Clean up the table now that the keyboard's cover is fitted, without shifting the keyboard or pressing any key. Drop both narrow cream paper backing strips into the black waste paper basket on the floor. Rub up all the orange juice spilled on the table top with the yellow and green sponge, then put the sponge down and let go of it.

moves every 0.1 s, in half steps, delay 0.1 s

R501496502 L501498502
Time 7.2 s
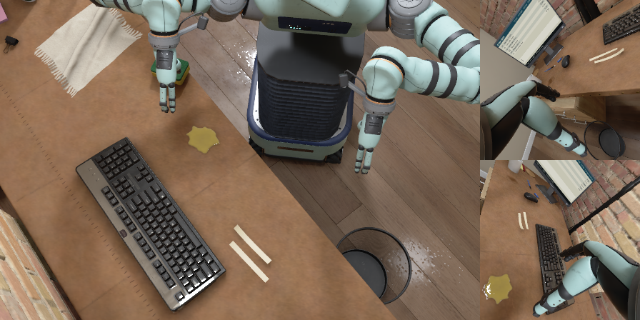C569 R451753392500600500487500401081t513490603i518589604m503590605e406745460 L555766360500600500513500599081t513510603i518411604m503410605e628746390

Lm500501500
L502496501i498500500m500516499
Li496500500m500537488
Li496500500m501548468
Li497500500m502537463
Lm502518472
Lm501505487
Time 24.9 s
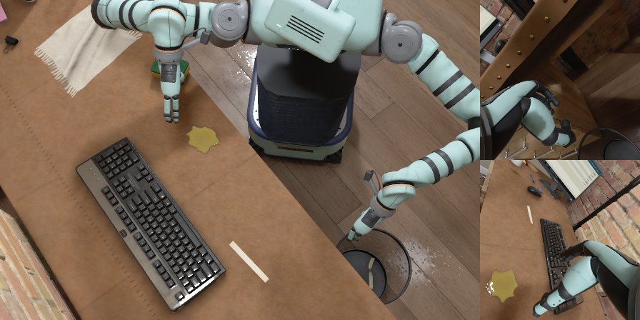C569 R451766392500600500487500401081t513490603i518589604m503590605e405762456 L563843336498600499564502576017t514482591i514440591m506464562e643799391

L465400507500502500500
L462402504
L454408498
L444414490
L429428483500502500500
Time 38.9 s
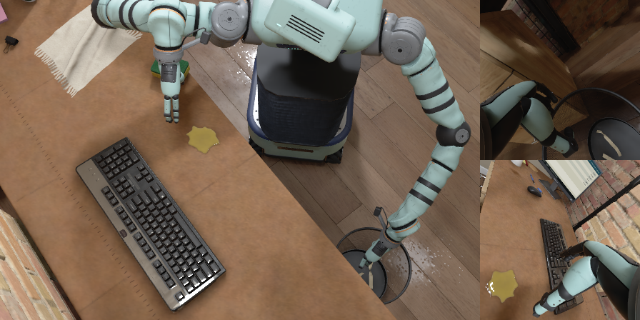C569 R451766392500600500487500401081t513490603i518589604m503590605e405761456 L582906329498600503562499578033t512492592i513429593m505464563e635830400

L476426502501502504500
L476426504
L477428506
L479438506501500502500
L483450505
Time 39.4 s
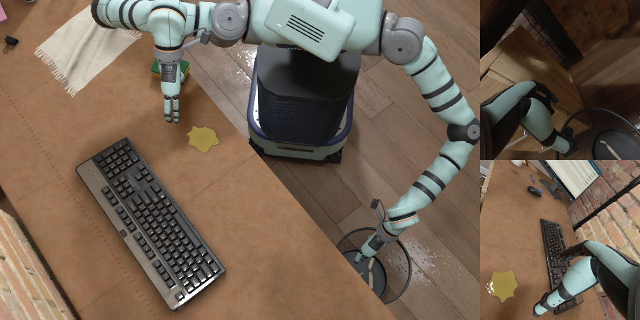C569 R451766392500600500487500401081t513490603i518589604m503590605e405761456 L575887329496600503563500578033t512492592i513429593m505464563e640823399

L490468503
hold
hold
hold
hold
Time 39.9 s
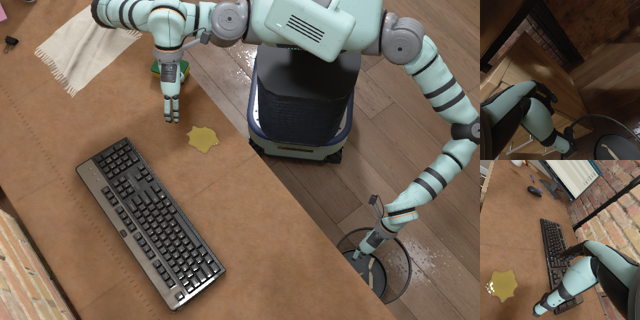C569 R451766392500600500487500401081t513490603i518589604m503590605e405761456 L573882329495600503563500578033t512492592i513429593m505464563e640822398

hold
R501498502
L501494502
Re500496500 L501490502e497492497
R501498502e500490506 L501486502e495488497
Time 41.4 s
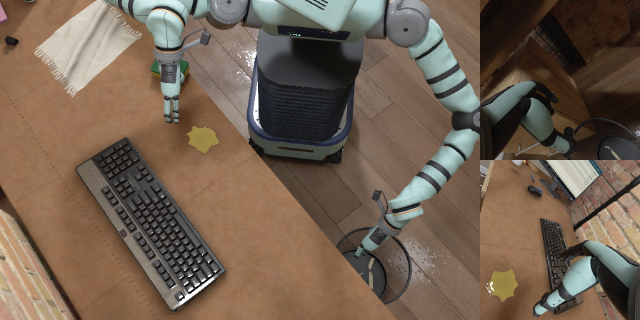C569 R451766392500600501487501401081t513490603i518589604m503590605e407744469 L573870329495600503563501578033t512492592i513429593m505464563e636807401

Re500462508 L499464502e479464507
Re500462506 L501462502e479462507
Re499462502 L501462502e477460508
Re498464501 L501460502498500501500e475458508
Re498466499 L501456502e475456508
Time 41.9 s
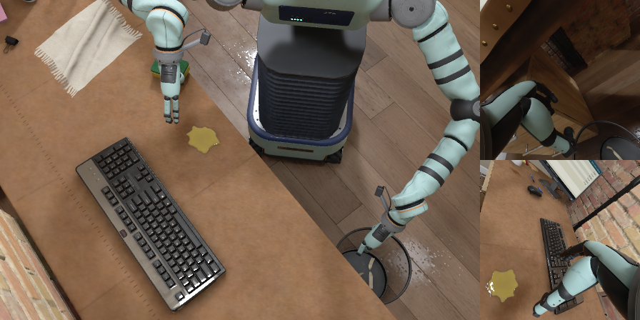C569 R451766392500600501487501401081t513490603i518589604m503590605e407733473 L573860329494600503563501578033t512492592i513429593m505464563e631796404

Re497468497 L501456502e473456509
Re497470495 L501456502e473456507
Re497472495 L501456504e473456507
Re496474493 L501456504e473456507
Re498476492 L501452502e471454508
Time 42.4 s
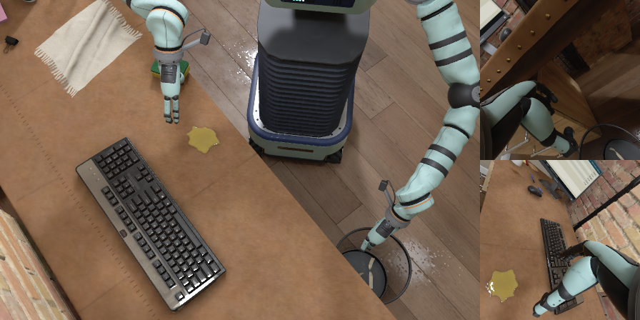C569 R451766392500600501487501401081t513490603i518589604m503590605e406723473 L573848329494600502563502578033t512492592i513429593m505464563e626783407

Re498478492 L500450500e470454506
Re498480494 L501452502e470454506
Re498482494 L501454504e471454508
R501496504e500482494 L501452504e470452506
Re500482494 L501454502e466452505
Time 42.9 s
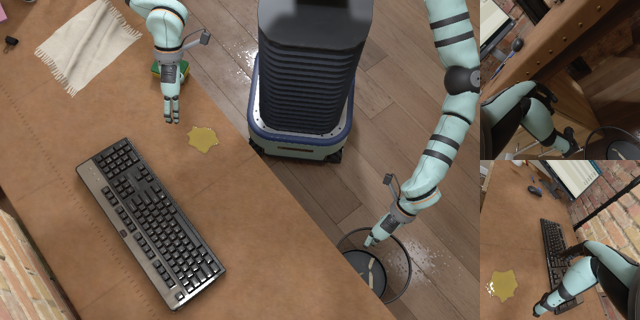C569 R451766392500600501487501401081t513490603i518589604m503590605e406716473 L573835329494600502563502577033t512492592i513429593m505464563e619770410

Re502484493 L501454502e464452503
Re502484493 L501454502e464450503
Re503486495 L501456502e462450504
Re503486495 L501456504e462450504
Re505486495 L503448497e457446501
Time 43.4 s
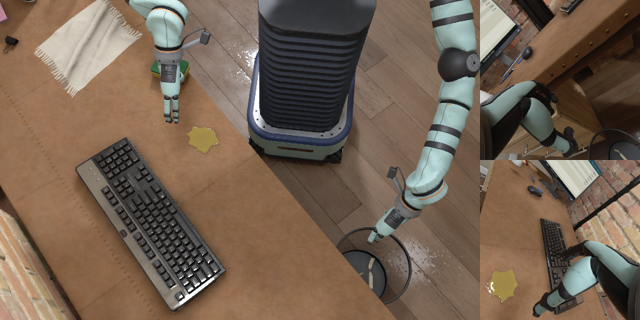C569 R451766392500600501487501401081t513490603i518589604m503590605e406711472 L573823329494600502563502578033t512492592i513429593m505464563e611756411

Re505486497 L507448494498498499500e452446500
Re505488497 L502452501e457448503
Re505486497 L495454512500502500500e466448505
Re505486497 L493448512e479450506
Re506488498 L498440507498500501500e491450504
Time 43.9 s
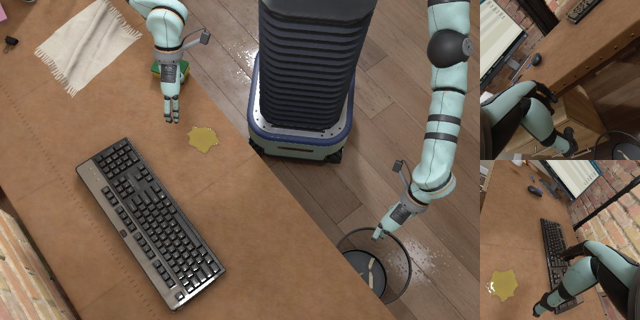C569 R451766392500600501487501401081t513490603i518589604m503590605e407707472 L573811329494600502563502577033t512492592i513429593m505464563e602742413

R502494501e508488498 L502438501496500499500e490444503
Re508488498 L502440501496500499500e484440500
Re508488498 L501444502e469426494
Re508486498 L501446502498500501500e464422491
Re508488498 L501450502496500501500e481442497
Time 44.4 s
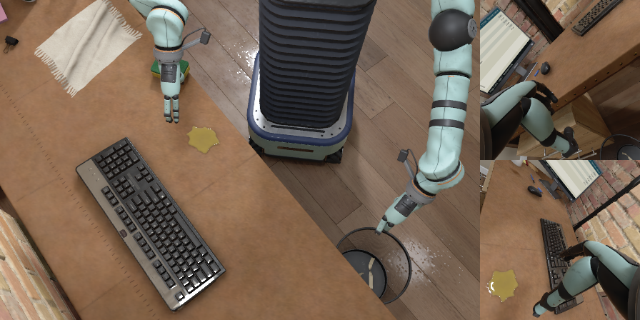C569 R451766392500600501487501401081t513490603i518589604m503590605e409703472 L573796328494600499563504577033t512492592i513429593m505464563e597724412

Re506492498 L499456504e495462503
Re506492498 L503460503e499470502
Re506492498 L503462503498500501500e499472502
R502494501e506494498 L503464503e499474504
Re506494498 L502468506e499476502
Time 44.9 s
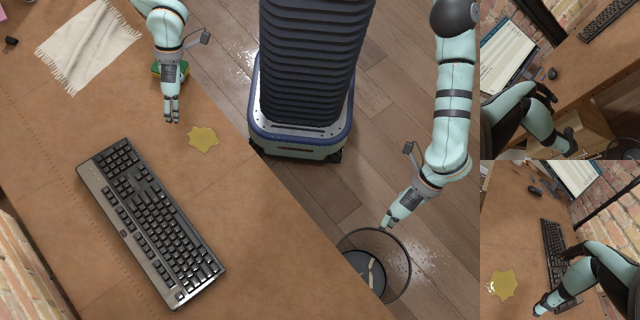C569 R451766392500600501487501401081t513490603i518589604m503590605e411700472 L573785328494600497564506577033t512492592i513429593m505464563e597715413

R501494504e504496499 L502474506e499480502
Re504496499 L501476504498500501500e501484502
L501480504e501486502
L501484504e499488502
L503488503e501494502
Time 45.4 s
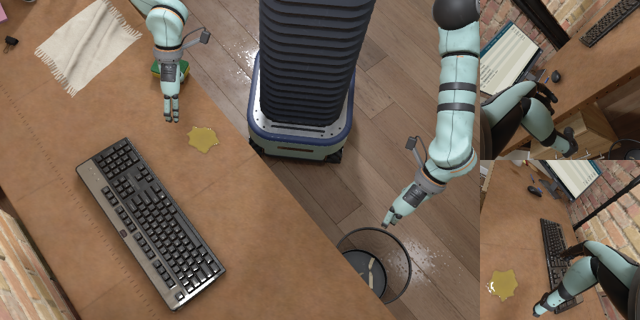C569 R451766392500600501487501401081t513490603i518589604m503590605e411699473 L573780328494600496564507577033t512492592i513429593m505464563e597711413

Le501496502
Le499498502
Le499498502
L502494506e499498502
Le499498502
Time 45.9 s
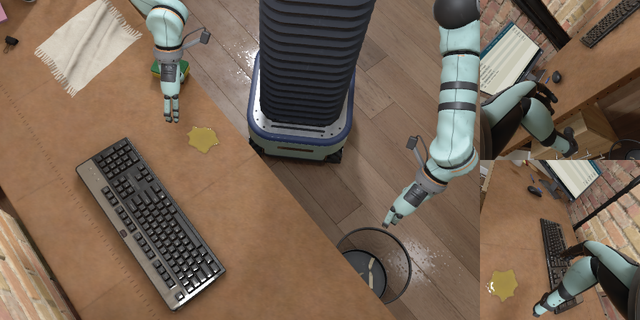C569 R451766392500600500487500401081t513490603i518589604m503590605e411699473 L573780327493600496564507577033t512492592i513429593m505464563e597711413

R502496501
hold
hold
R495500520500502500500
R487506547500506500500
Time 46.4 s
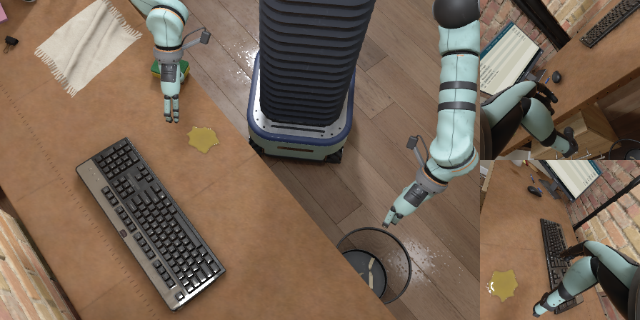C569 R451766393500600500487500401081t513490603i518589604m503590605e411699474 L573780327493600496564507577033t512492592i513429593m505464563e597711413

R481510569500510500500
R475514585500512500500
R472518592500512500500
R472518592500514500500
R474518590500514500500
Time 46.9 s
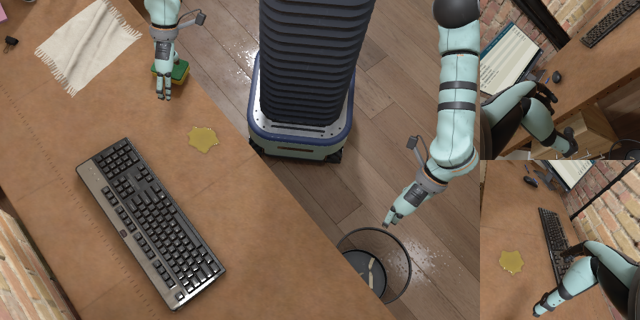C569 R444771414500600500477500403081t513490603i518589604m503590605e406694491 L573779328493600496564507577033t512492592i513429593m505464563e596711413

R474518590500512500500
R475524585501512502500
R476534581501512502500
R479548572502510499500e501504527
R484560558502508499500
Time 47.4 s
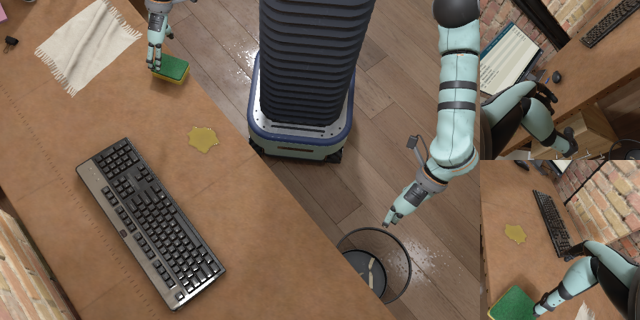C569 R437779437500600500465500406081t513490603i518589604m503590605e405690503 L573779328493600496564507577033t512492592i513429593m505464563e596711413

R490568542500506500500
R494574526
R498568515501502502500
R500554506
R502532501
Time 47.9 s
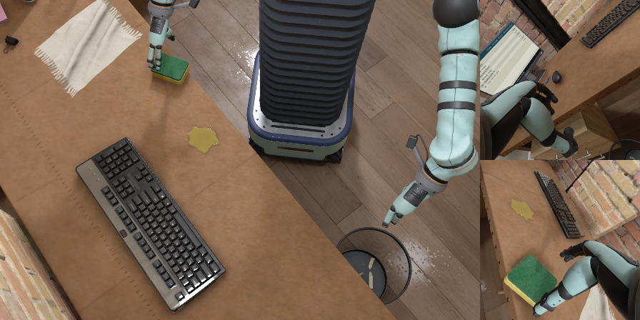C569 R434799445500600500462500408081t513490603i518589604m503590605e407704506 L573779328493600496564507577033t512492592i513429593m505464563e596711413

hold
R502498501
hold
L501496504
hold
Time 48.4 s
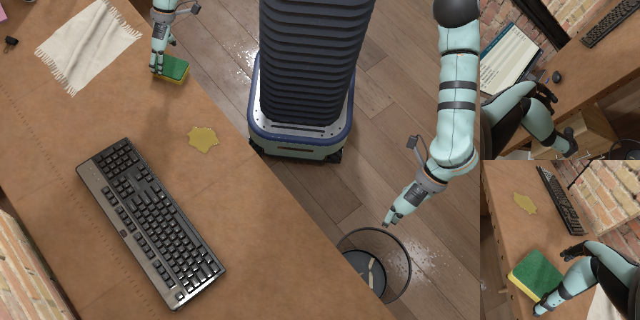C569 R434802445500600500462500408081t513490603i518589604m503590605e408706507 L573779328493600496564507577033t512492592i513429593m505464563e596711413

R501494502
R502492501
hold
hold
R498512501
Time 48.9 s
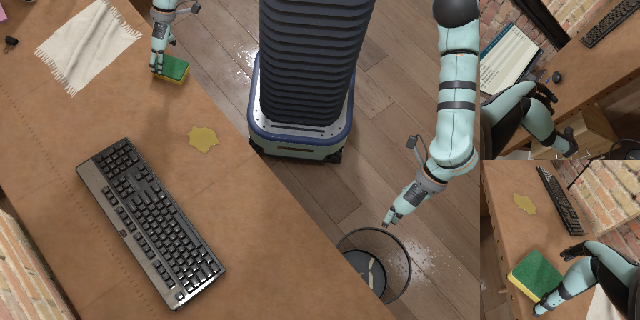C569 R434801445500600500462500408081t513490603i518589604m503590605e408706507 L573779328493600496564507577033t512492592i513429593m505464563e596710413

R497528497
R497534497499500498500e510526489
R498534499 Le505504505
R502530499
R502526501
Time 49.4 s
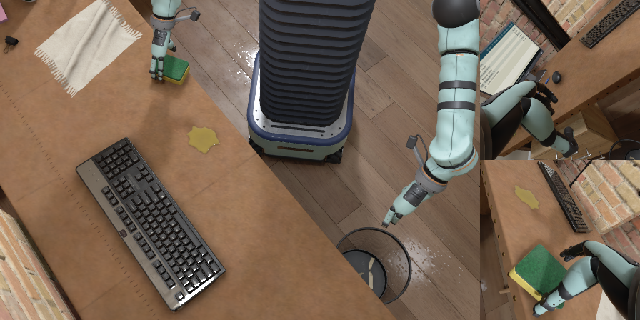C569 R433810444501600500462500408081t513490603i518589604m503590605e410713505 L572779328494600496564507577033t512492592i513429593m505464563e596711413

R502514501
hold
hold
R501496502t500502501i500498501m500497500
Rt500508501i500492501m500492500
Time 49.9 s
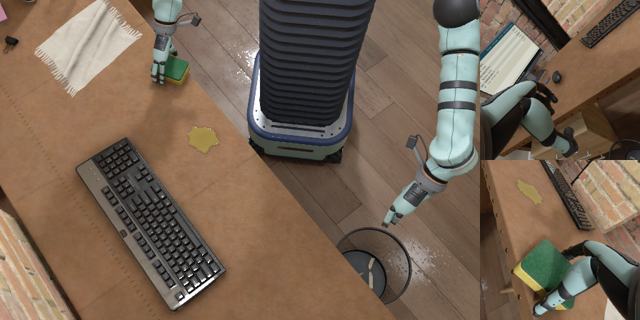C569 R434813444501600500462500408081t513490603i518589604m503590605e411714505 L573779328493600496564507577033t512492592i513429593m505464563e596711413

Rt500511501i500489501m500488500
Rt500512500i500488500m500488500
Rt500512500i500489500m500488500
Rt500512500i500489500m500488500
Rt500514500i500488500m500488500
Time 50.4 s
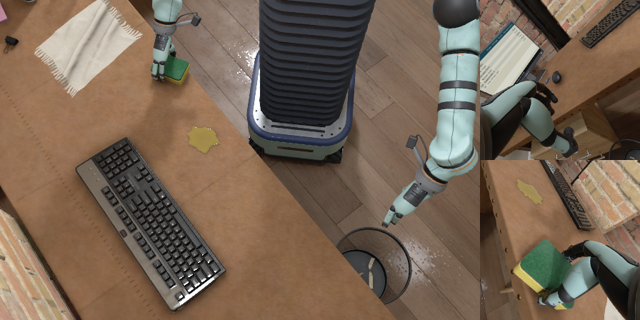C569 R433813444501600500462500408059t513503604i518574605m503574605e411714505 L573779328493600496564507577033t512492592i513429593m505464563e596711413

Rt500504500i500496500m500495500
Rt500508500i500497500m500499500
Rt501514499i500494499m500497499
Rt501519498i500490499m500495499
hold
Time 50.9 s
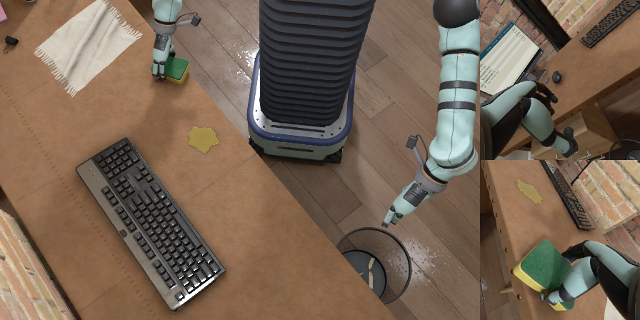C569 R433813444501600500462500408047t513510605i518569605m503570605e411714505 L573779328493600496564507577033t512492592i513429593m505464563e596711413

Rt501516498i500490499m500493499
Rt501514498i500490499m500493499
Rt501514498m500493499
Ri500490499m500493499
Rt501513497m500493499
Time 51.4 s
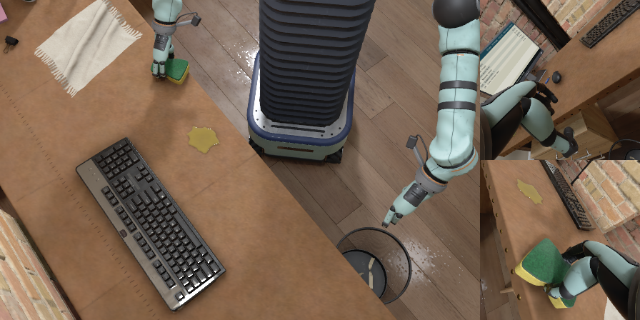C569 R433813444501600500462500408034t513518604i518563605m504565605e411714505 L573779328493600496564507577033t512492592i513429593m505464563e596711413

Rt501514497i500490498m500493499
hold
Rt500510498i500493499
Rt500507499i500496500m500496500
Rt500504500i500497500m500497500
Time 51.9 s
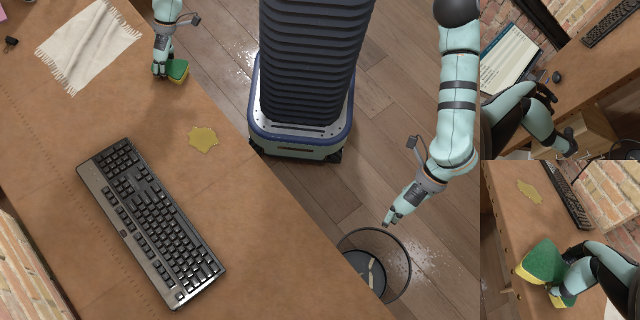C569 R433813444501600500462500408030t513519604i518561605m504563605e411714505 L573779328493600496564507577033t512492592i513429593m505464563e596711413

Rt500503500i500497500
hold
Rt500505499i500497499m500497499
Rt500505499
R502478501i500497499
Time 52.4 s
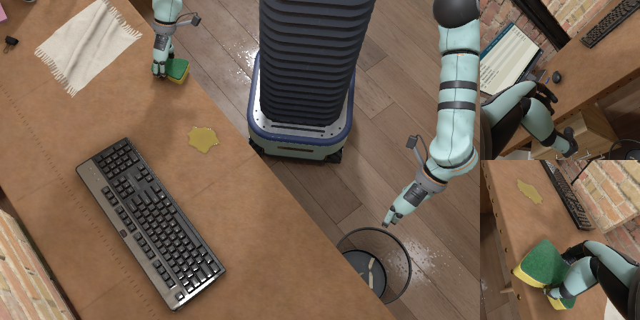C569 R433813444501600500462500408037t513514605i518564605m504564606e411714505 L573779328493600496564507577033t512492592i513429593m505464563e596711413

R502452501t500508499i500496500
R510436491t501513498i499493499m500495499
R524428473t501519496i499489498m500493498
R539444453t502520496i499488498m500492498e497490466
R553474434e510526450 Le502502501
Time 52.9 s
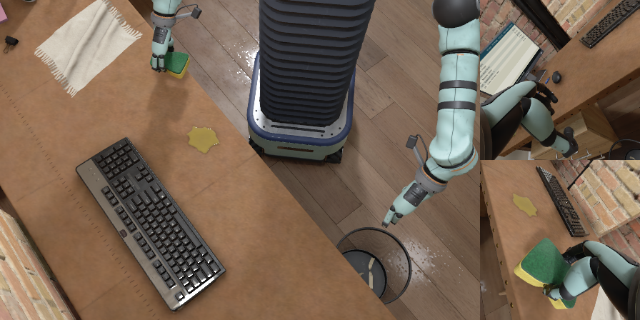C569 R437799440500600500461500408033t513517604i517562605m504563605e408707502 L573779328494600496564507577033t512492592i513429593m505464563e596710413

R559492427t501513498i500492499m500495499e522548443
R561496424t500509499i500495499m500496499e528552441 Le502502501
R561496424t500506499i500497499m500497499e534552440
R561498426t500505499e539548436 Le502502501
R559504431t500505500i500497500m500498500e544544437
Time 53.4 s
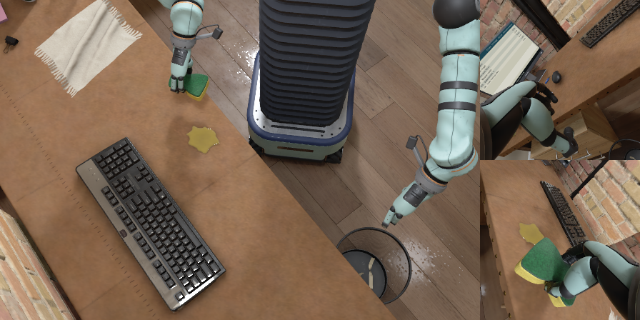C569 R453798419501600500461500408032t513518604i517562605m504562605e416720486 L572779327493600496564507577033t512492592i513429593m505464563e596711413

R554516436t500505500i501497500e547544442 Le502502501
R541532450t500505499e548542454
R525550471t501506499i500497500e542536472 Le501502502
R512554489498500501500t501506499e533530485
R504548499e525524493 Le502502501
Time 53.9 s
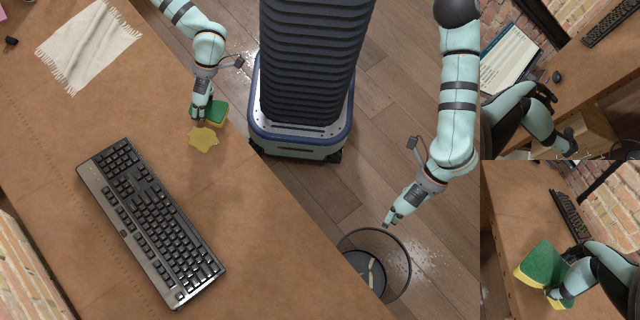C569 R464808405501600501461501408038t512513605i518564606m504563606e427731475 L573780327493600496564507577033t512492592i513429593m505464563e596710413

R501530502t501511499i500493499m500495499e518516497
R499510504t501516497i500490498m500494498e508506500 Le501502502
Rt501519497i500489498m500493498
R501498502t501516497i500491498m500494498
Rt500511498i500494499m500496499
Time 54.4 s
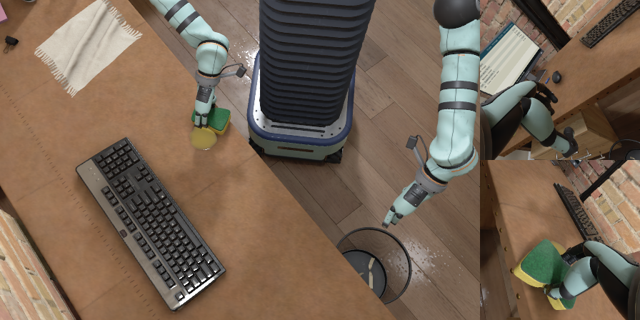C569 R464813405500600500461500408032t513517604i517561605m504562606e428733475 L573779327493600496564507577033t512492592i513429593m505464563e597711413

Rt500506499i500497499m500497499
R504498499t500504500i500498500
R508498492m500498500
R508498483t500505500i500497500
R503500472
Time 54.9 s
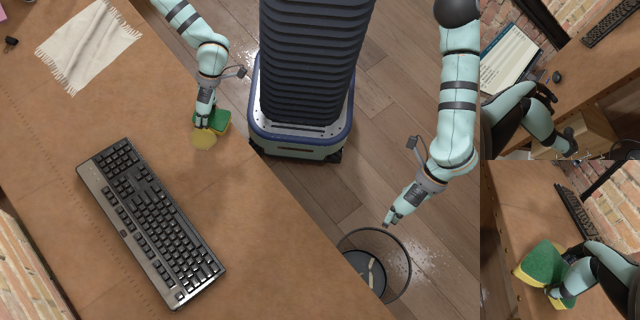C569 R465814403500600500461500408036t512514605i517563606m504563606e430733473 L573779328493600496564507577033t512492592i513429593m505464563e596711413

R495500464t501506499
R489500457i500497500
R484500453
R481500449t501512499i500495499m500497499
R478498448t501517498i500492499m500495499
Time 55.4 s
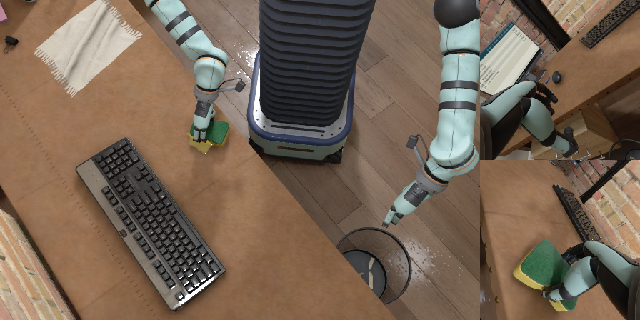C569 R462814392501600500461500408040t512511605i517563606m504562606e434732466 L573779328493600496564507577033t512492592i513429593m505464563e596711413

R477498452t502523496i500489498m500493498
R479500458i500489498
R478498464t501517497i500493499m500496499
R478498473t501511498i500496499m500498499
R478500485t500508499i500498500
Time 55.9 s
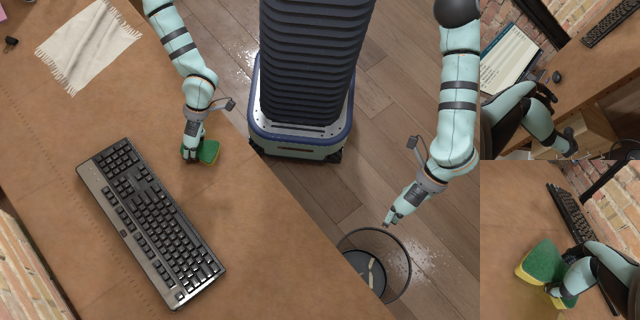C569 R456814380501600500461500408029t513518604i518559605m504560605e438731459 L573779327493600496564507577033t512492592i513429593m505464563e596711413

R475498500t500506499i500499499m500499499
R471498522t500506499i500499500m500499500
R474500542t499505499
R490502558i500497500
R508502570t499505500
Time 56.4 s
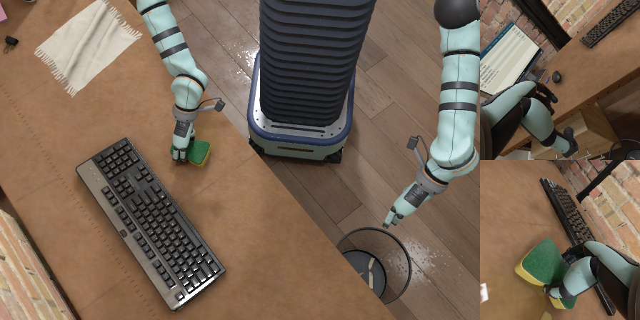C569 R450814384500600500461500408035t514516605i518563606m504563606e432730465 L573780327493600496564507577033t512492592i513429593m505464563e596711413

R522500577
R532502576t500509499i500493499
R537502571t501512499i500492499m499494499
R543502555t501511498
R550502533t501508499i500493499
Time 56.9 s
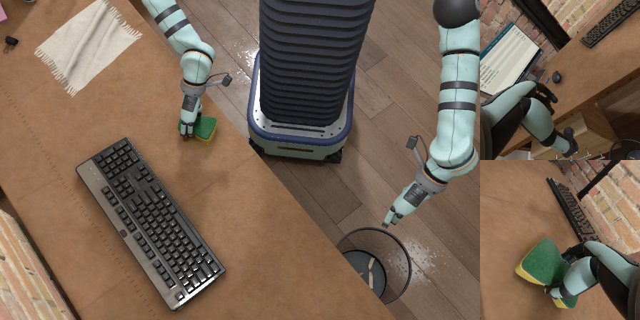C569 R456814402500600499461499408034t513517605i518564606m504564606e428734477 L573779328493600496564507577033t512492592i513429593m505464563e596710413

R552502511t500506499i500494499m500495499
R546502486t500504499i500495499
R534500464
R516498448t502505500
R498500436t503510499i500495499
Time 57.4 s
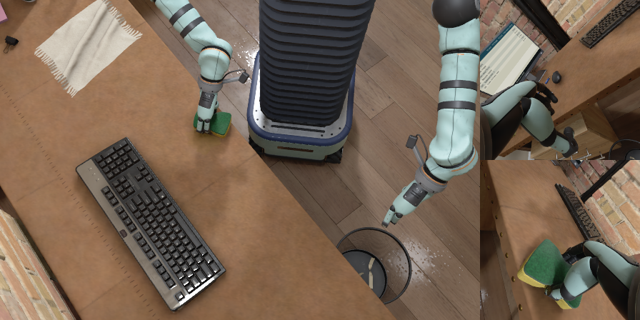C569 R466815399500600500461500408036t510514604i518562605m503562606e435737472 L573779328493600496564507577033t512492592i513429593m505464563e596710413

R481500428t504516498i500493499m500495499
R471498429t504524496i500490498m500494498
R464498435
R460500450t503521496
R454498473t502514498i500496500m500497500
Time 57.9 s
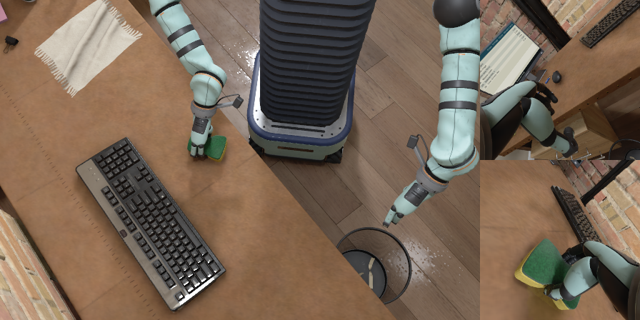C569 R460815381501600501461501408029t512517604i518558604m503559604e440734460 L573779328493600496564507577033t512492592i513429593m505464563e596710413

R452498498t501510499i500498500m500499500
R456500522t500507499i500499500
R468500543t499506499i500498500m500499500
R489500561t499505500i500498500
R508502570t499504500
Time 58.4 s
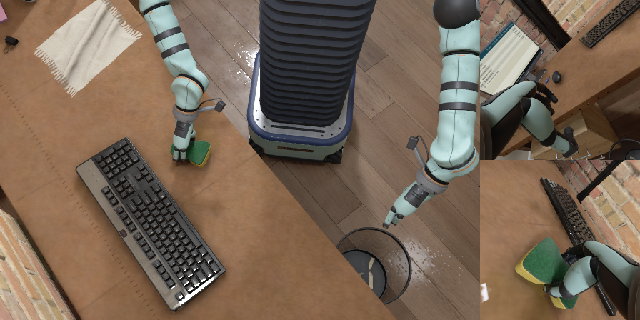C569 R450815384500600500461500408033t514517605i518562606m503563606e433733467 L573780327493600496564507577033t512492592i513429593m505464563e596710413

R522504577i499496499m500497499
R531504579
R537502571t500504499i500495499
R544502557t500507499i500493499m500494499
R550502534t501511498i500491499m500492499
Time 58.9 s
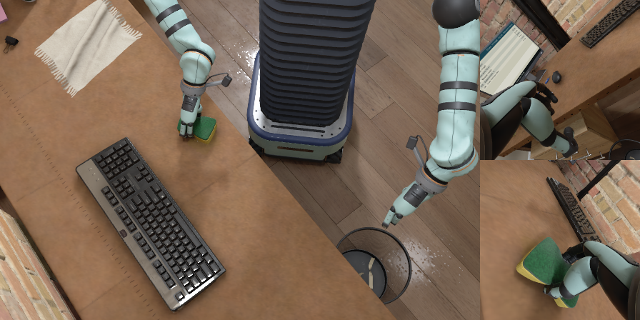C569 R456815402500600499461499408038t513515605i517565605m503565606e430736480 L573779327493600496564507577033t512492592i513429593m505464563e596710413

R548502517t501516497i500488498m500491498
R529502509t502518496i500486498m501490498
Rt502515497i500488498
Rt501510498i500492499m500494499
Rt501506499i500495499m500495499
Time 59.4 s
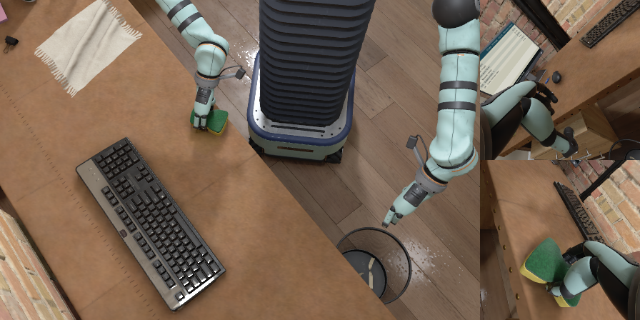C569 R463815404500600499461499408028t512521604i517561605m504562605e432739481 L573779328493600496564507577033t512492592i513429593m505464563e596710413

R507490504t501503500i500497500m500496500 Le508508506
R507464504t501502500m500497500
R500438508t501503500i501497500e474476505
R486422518e462464512 Le500498500
R472428534t500506499i500497499e455458526
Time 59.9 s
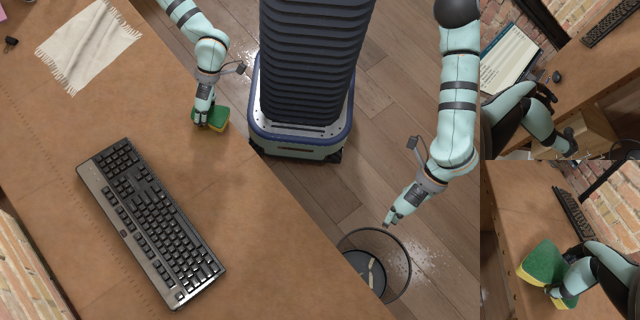C569 R463806405500600500461500408036t513515605i517563606m503563606e426734483 L573779327493600496564507577033t512492592i513429593m505464563e596711413

R454458555t500506499m500497499e452456546 Le502502501
R441482569e453454558
R437492574t500509499i500495500m500496499e458450561 Le502502501
R437496576t501513498i500492499m500494498
R437498576t501519497i500489498m500493498
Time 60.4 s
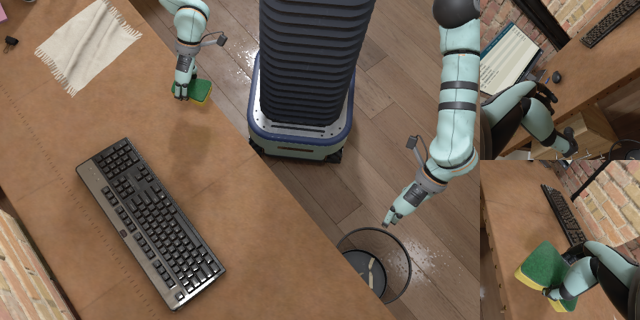C569 R448798422500600499461500408038t512513605i517564605m503563606e414721499 L573779328494600496564507577033t512492592i513429593m505464563e597711413

R440502571t501521496i500487498m500492498
R445516566t501518496i500490498
R454532553t501511498i500494499m500495499
R472546534t501507498i500496499m500497499
R488554518t500505499i500497499
